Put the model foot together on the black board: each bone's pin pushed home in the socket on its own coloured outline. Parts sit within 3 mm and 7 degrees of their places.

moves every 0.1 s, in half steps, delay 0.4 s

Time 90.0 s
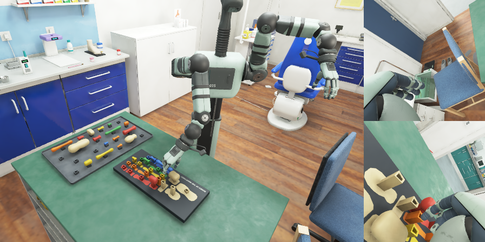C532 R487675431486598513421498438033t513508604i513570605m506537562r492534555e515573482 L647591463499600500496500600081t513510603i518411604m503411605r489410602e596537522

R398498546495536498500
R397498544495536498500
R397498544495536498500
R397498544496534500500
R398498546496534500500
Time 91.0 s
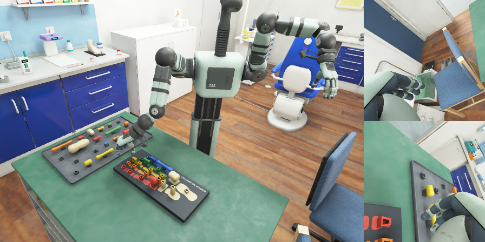C532 R432675454499600510400499499033t513508604i513570605m506537563r492534555e480572485 L647591463499600500496500600081t513510603i518411604m503411605r489410602e596537522

R401498544494536502500
R401496544494534502500
R400496547494534502500
R404498546494534502500
R407498542496534502500
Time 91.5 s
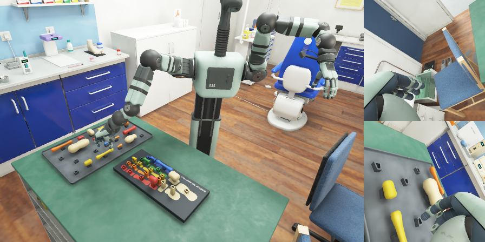C532 R408675464501600506404499529033t513508604i513570605m506537563r492534555e465578489 L646591463499600500496500600081t513510603i518411604m503411605r489410602e596537522

R418500538496530502500
R433504532496524502500
R459516521497514503500
R483524511499508503500
R498518505
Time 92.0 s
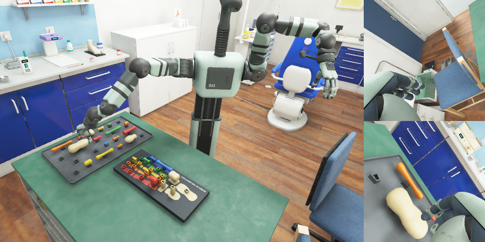C532 R382675475501600502418500557033t513508604i513570605m506537563r492534555e453592494 L646591463499600500496500600081t513510603i518411604m503411605r489410602e596537522

hold
hold
hold
hold
hold
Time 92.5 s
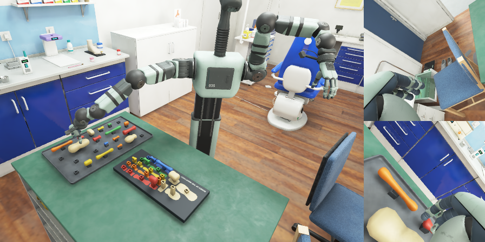C532 R374680478500600500424500565033t513508604i513570605m506537563r492534555e450602495 L646591463499600500496500600081t513510603i518411604m503411605r489410602e596537522

hold
R505496502
hold
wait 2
R503510501500496500500
R504522500502492499500
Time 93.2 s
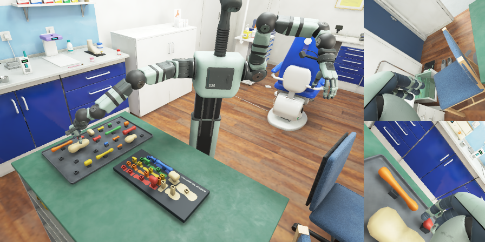C532 R374680478500600500424500565033t513508604i513570605m506537563r492534555e450601495 L646591463499600500496500600081t513510603i518411604m503411605r489410602e596537522

R503530503502492499500
R503530503
R503524503
R503516501
R503508503
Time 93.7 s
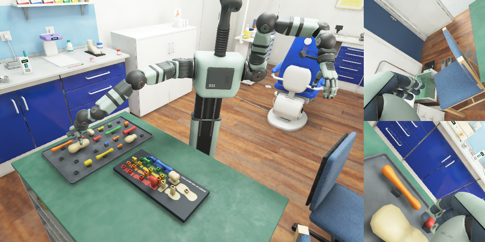C532 R374683478500600501422500562033t513508604i513570605m506537563r492534555e450604495 L646591463499600500496500600081t513510603i518411604m503411605r489410602e596537522

R502502504
hold
hold
hold
Rt500505500i500496500
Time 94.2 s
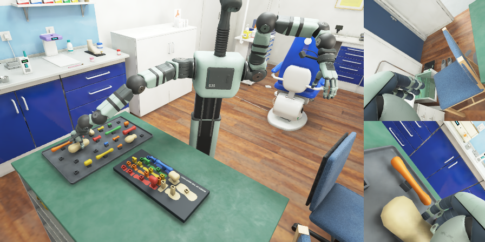C532 R374689478500600501421500561033t513508604i513570605m506537563r492534555e450608495 L646591463499600500496500600081t513510603i518411604m503411605r489410602e596537522

Rt500506500i500495500
R503498503i500495500
Rt500505500i500495500
Ri500495500
Rt500504500i500496500
Rt500499500i500496500
Rt499504500m500500499
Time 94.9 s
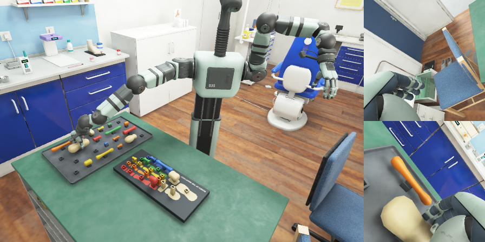C532 R374689478500600501421500561025t513513604i513565605m506537563r492534555e450608495 L646591463499600500496500600081t513510603i518411604m503411605r489410602e596537522

Rt500509499i501492499m500500497r500500497
Rt500512498i501490498
Rt500513498i501488498m500500497
Ri501487497m500500497r500500498
Rt501513497r500500498
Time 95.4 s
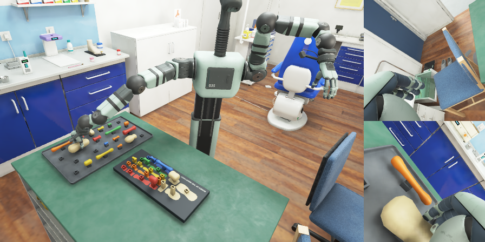C532 R374689478500600501421500561021t513515604i513561605m506537561r492534555e450608495 L646591463499600500496500600081t513510603i518411604m503411605r489410602e596537522

Ri502487497m500500497r500500498
Rt501514497i502486497r500500498
R503494503m500500498r500500498
R503488503t501515497m500500498r500500498
R503482501i502485496m500500498r500501498
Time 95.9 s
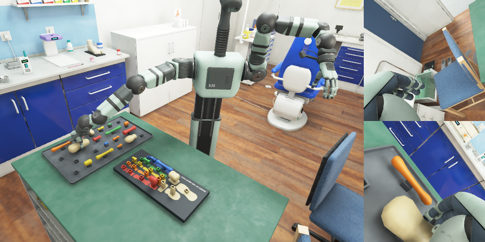C532 R374689478500600501421500561020t513517604i513561605m506537557r492534551e450608495 L646591463499600500496500600081t513510603i518411604m503411605r489410602e596537522

R503478503m500500498
R505464502500498500500t501516497i501484496m500501498r500501499
R510442498500494500500t501517496i501483495r500501499
R528428489500488500500t502519495i502481495
R552424479500480500500t502521495
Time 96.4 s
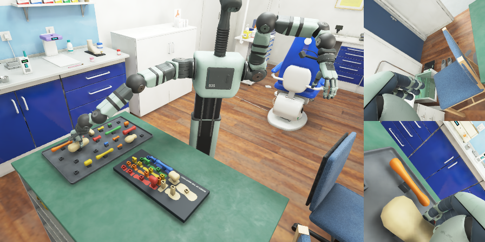C532 R374686478500600501421500561020t513517604i514560605m506537553r492535548e450605495 L646591463499600500496500600081t513510603i518411604m503411605r489410602e596537522

R574434470500474500500
R588450462500472500500i502480494
R595470457501474502500
R598484454500474500500e553454483
R598492454500474500500
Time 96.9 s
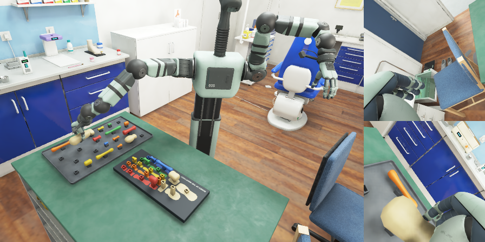C532 R384670474501600501413500550020t513517604i513561605m506538552r492536547e454583495 L646591463499600500496500600081t513510603i518411604m503411605r489410602e596537522

R600494455500474500500
R601496457500474500500
R601498457500472500500
R600498455500472500500
R600498453500474500500
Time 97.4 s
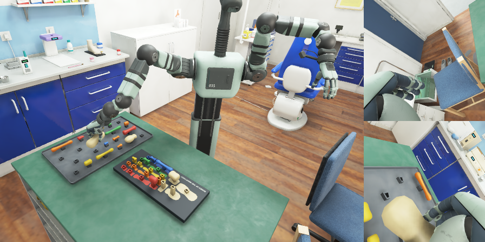C532 R409666461499600501404499527020t513517604i512560605m506538552r492536547e468570492 L646591463499600500496500600081t513510603i518411604m503411605r489410602e596537522

R600498455499474498500
R600498455499472498500
R599496456500472500500t500520495
R599498456500474500500
R599498456500474500500
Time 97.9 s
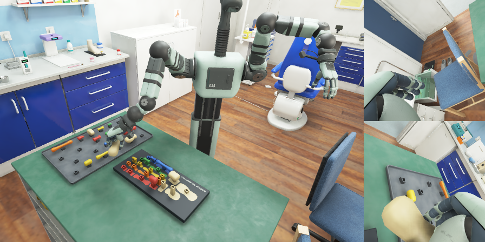C532 R436666448499600501400499502020t514517604i512560605m506538552r492536547e482565488 L646591463499600500496500600081t513510603i518411604m503411605r489410602e596537522

R599498456500474500500
R599498456500472500500
R599498456500472500500
R599498456500474500500
R599498456500474500500
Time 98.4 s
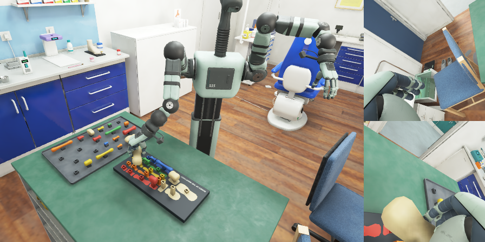C532 R462666436499600501403499477020t512517604i512560605m506538552r492536547e497565485 L647591463499600500496500600081t513510603i518411604m503411605r489410602e596537522

R599498456498472501500
R597498456497472499500
R595502457499474498500
R591510459500474500500
R577526466500476500500
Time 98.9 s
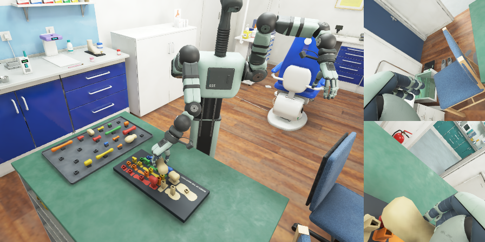C532 R491666422498600500413498451020t512517604i512560605m506538552r492536547e512568484 L647591463499600500496500600081t513510603i518411604m503411605r489410602e596537522

R557540475500480500500
R533546485497486499500
R513546495497492499500
R501532502
R497514503
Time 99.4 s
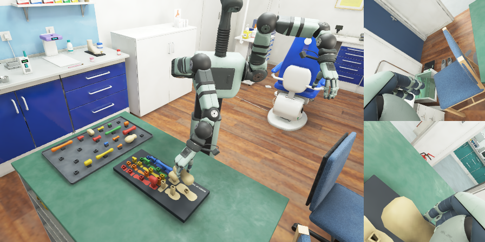C532 R510672413498600500424499435020t512517604i512560605m506538552r492536547e523578482 L647591463499600500496500600081t513510603i518411604m503411605r489410602e596537522

hold
hold
hold
hold
hold
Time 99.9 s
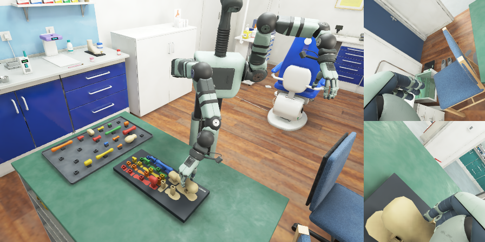C532 R512679412498600499427498432020t512517604i512560605m506538552r492536547e524583480 L647591463499600500496500600081t513510603i518411604m503411605r489410602e596537522

R494498502
hold
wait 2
R501500502499498498500
R502502504497498497500
R502504504
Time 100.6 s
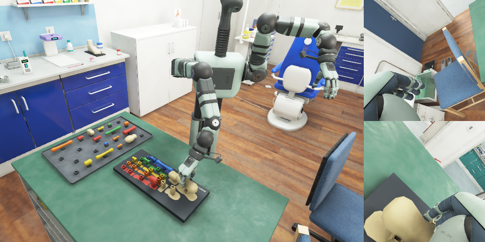C532 R511679412498600499427498432020t512517604i512560605m506538552r492536547e523583480 L647591463499600500496500600081t513510603i518411604m503411605r489410602e596537522

R499506503499500498500
R499506503
R499504503
R499502503
R499502503
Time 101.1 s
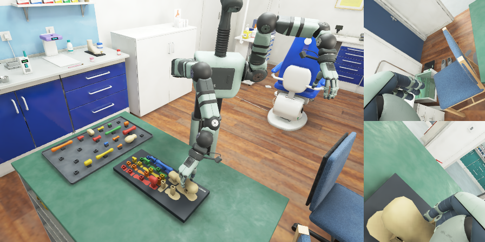C532 R512680412500600498427499432020t512517604i512560605m506538552r492536547e523584480 L647591463499600500496500600081t513510603i518411604m503411605r489410602e596537522

R499504503
R499504503
hold
hold
hold
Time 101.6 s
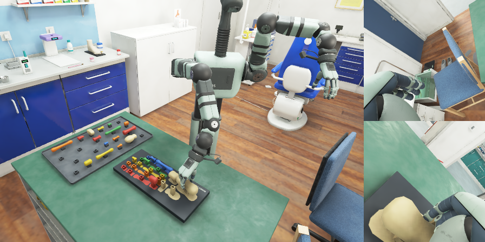C532 R512682412500600498427499432020t512517604i512560605m506538552r492536547e523585479 L647591463499600500496500600081t513510603i518411604m503411605r489410602e596537522

R499502503
R499506503
R499506503
R499506503t502515496i503485496
Rt501505499i501495499
Rt500499500i499500500
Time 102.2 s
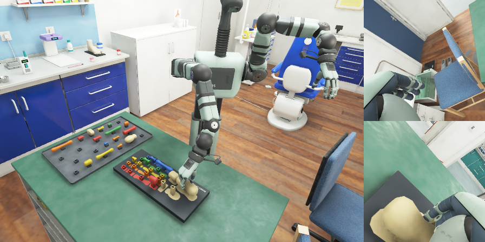C532 R512683412500600498427499432020t512517604i512560605m506538552r492536547e523586479 L647591463499600500496500600081t513510603i518411604m503411605r489410602e596537522

Ri499501500
Rt500499500
Ri500501500
Rt500497500i500502500
Rt500494500i501506500m500499503r500499502
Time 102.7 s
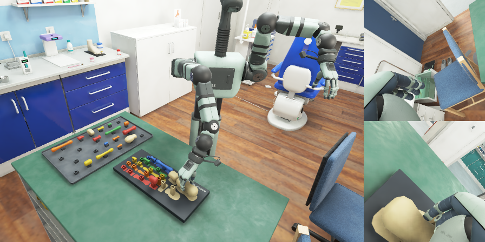C532 R512684412500600498427499432022t512515604i512562605m506538552r492536547e523587479 L647591463499600500496500600081t513510603i518411604m503411605r489410602e596537522

Rt500496500i501505500m500498506r500499504
Ri500503500m500498506r500499504
Rm500500506r500499505
Rr500499504
Ri500499500m500501503r500499504
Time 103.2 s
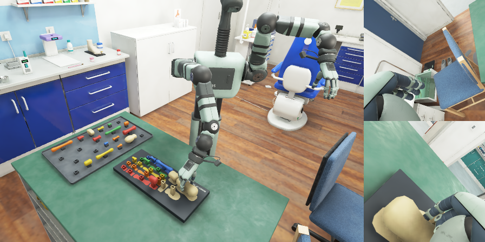C532 R512684412500600498427499432029t512511604i512567605m506537555r492535549e523587479 L647591463499600500496500600081t513510603i518411604m503411605r489410602e596537522

Rr500500502
hold
R497494503t500502500i500498500
R497476503t500506500i500495500
R494458507500502500500t500509500i500494500
R476448521497510499500t500507500i500494500
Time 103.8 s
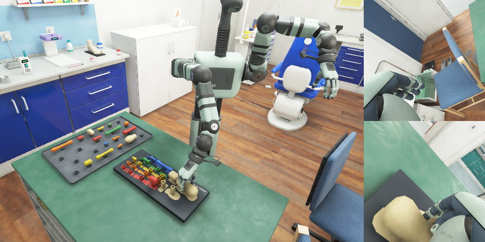C532 R512684412500600498427499432029t512511604i512567605m506537562r492534555e523587479 L647591463499600500496500600081t513510603i518411604m503411605r489410602e596537522

R450450537497518499500i500494500
R429466553497526497500t500503500i500495500
R415486563497532497500t500501500i501497500
R409496567497536497500t501508498i502491498m500500499r500500499
R409498567497536497500t500502500i500499500m499500501r500500501
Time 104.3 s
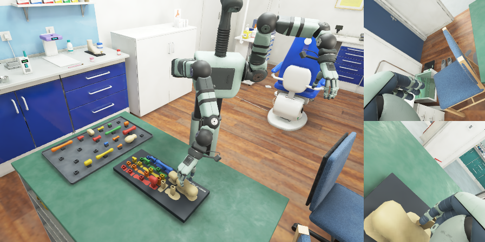C532 R509676414500600497424498435018t512518604i512561605m506537562r492534555e520577481 L647591463499600500496500600081t513510603i518411604m503411605r489410602e596537522

R411498567497534497500t500504499i500496499m499500500r499500500
R411500567497534499500t500498501i499504501m500500501r500500501
R411500569497534499500
R409498569496534500500e453488506
R411498569496534500500i500501500
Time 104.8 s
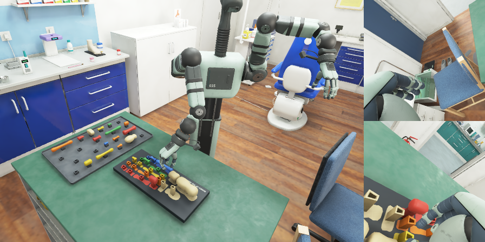C532 R484673432502600493407499464010t513523604i513554605m505537562r492534556e507568483 L647591463499600500496500600081t513510603i518411604m503411605r489410602e596537522

R411500569496534500500
R411500567496534500500
R411498567496534500500
R413498568496534500500
R413498568496534500500
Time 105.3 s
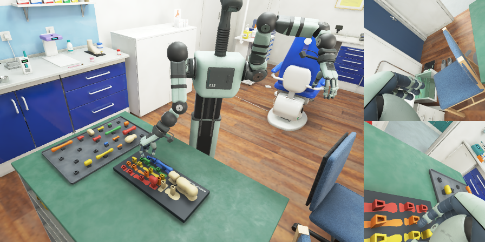C532 R460673450500599489400499495013t513522605i513557605m506537562r492534556e492564486 L647591463499600500496500600081t513510603i518411604m503411605r489410602e596537522

R411498569496534502500
R411498569496536502500
R413498568496536502500
R413498568494534502500
R415500567495532504500
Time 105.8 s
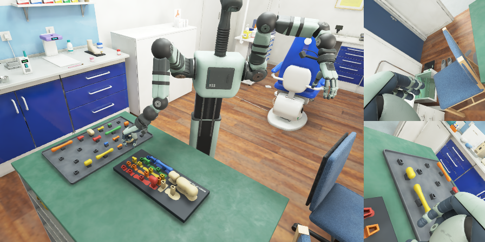C532 R439673466497599486403500523013t513522605i513557605m506537562r492534556e476563491 L647591463499600500496500600081t513510603i518411604m503411605r489410602e596537522

R420508563497532503500
R435520552497528503500
R451534539496524502500
R473540524498516501500
R491538510500508500500
